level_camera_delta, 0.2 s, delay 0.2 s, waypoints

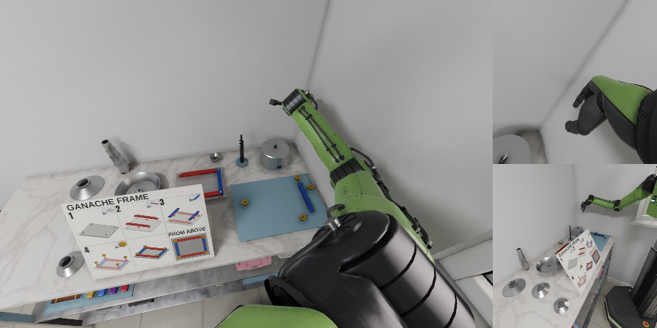R 223 462 709, 16 92 36, 47 -39 79, 20, tips 15 23 124, 15 71 125, 7 44 74, -10 40 66. Base. Head -38 48. Camera 779, 0 74 67, 100 0 0

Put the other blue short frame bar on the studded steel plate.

R500528500500500500499t500500500i500499500m500500500r500500500 B500500500
